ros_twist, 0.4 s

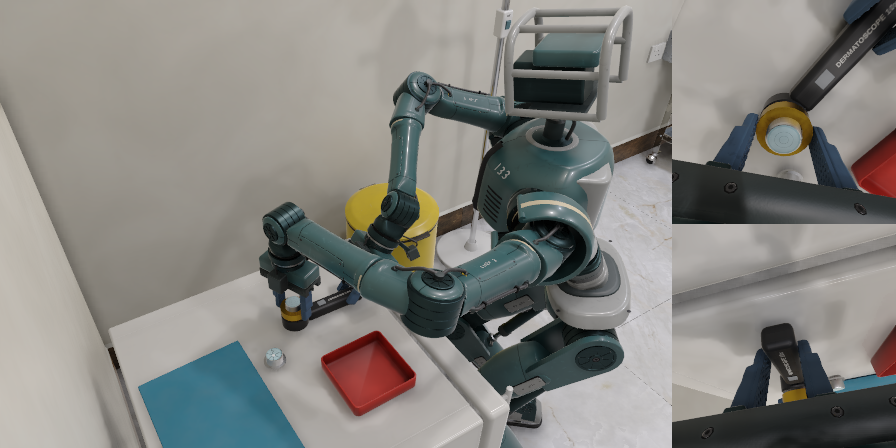R 409 249 24, 45 36 -81, -63 78 0, 30. L 504 327 47, 0 1 -100, -91 42 0, 54. Base. Camera 242 1095 892, 17 -76 -62, -98 -19 -3

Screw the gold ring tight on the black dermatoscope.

right_twist: {linear: {x: 0.001, y: 0.000, z: 0.000}, angular: {x: 0.00, y: 0.00, z: 0.00}}
right_gripper: {position: 0.056}
left_twist: {linear: {x: 0.001, y: -0.002, z: 0.000}, angular: {x: 0.01, y: 0.01, z: 0.01}}
left_gripper: {position: 0.063}
cmd_vel: {linear: {x: 0.000, y: 0.000}, angular: {z: 0.000}}
